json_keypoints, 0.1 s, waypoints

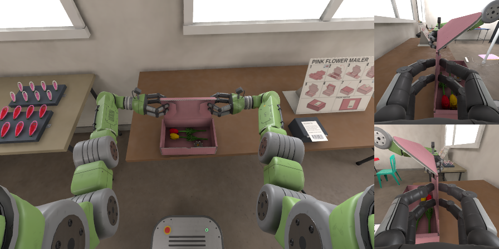R 604 -105 945, 4 99 -14, 100 -4 3, 3, tips 18 -10 144, 18 8 143, -18 9 143, -18 -8 142. L 600 91 946, 4 -99 -15, -100 -3 -2, 3, tips 19 11 144, 18 -8 143, -18 -9 143, -18 9 143. Base. Head 0 55. Camera 108 0 1505, 57 0 -82, 0 -100 0
{"right": {"points": [598.8, -223.7, 962.6, 592.7, -104.6, 945.1, 615.4, -105.5, 945.8], "thumb": [18.4, -10.4, 143.7], "index": [18.4, 8.3, 142.7], "middle": [-18.4, 8.6, 143.1], "ring": [-18.4, -8.2, 142.3]}, "left": {"points": [595.8, 210.1, 963.4, 588.9, 91.1, 945.4, 611.8, 91.9, 945.8], "thumb": [18.8, 10.8, 143.6], "index": [18.4, -8.1, 142.9], "middle": [-18.4, -8.8, 142.8], "ring": [-18.4, 8.6, 142.7]}, "base": [0.0, 0.0, 0.000], "head": [-0.002, 0.960]}

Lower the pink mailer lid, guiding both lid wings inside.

{"right": {"points": [586.6, -218.9, 961.1, 583.4, -99.7, 944.4, 603.2, -100.5, 947.0], "thumb": [18.4, -8.7, 142.9], "index": [18.4, 4.2, 141.2], "middle": [-18.4, 1.4, 140.8], "ring": [-18.4, -1.0, 139.7]}, "left": {"points": [589.0, 205.5, 963.5, 579.4, 86.9, 944.6, 599.4, 86.6, 946.9], "thumb": [18.8, 8.5, 142.5], "index": [18.4, -2.4, 141.0], "middle": [-18.4, -2.1, 140.7], "ring": [-18.4, 0.9, 140.6]}, "base": [0.1, 0.3, 0.000], "head": [-0.006, 0.961]}
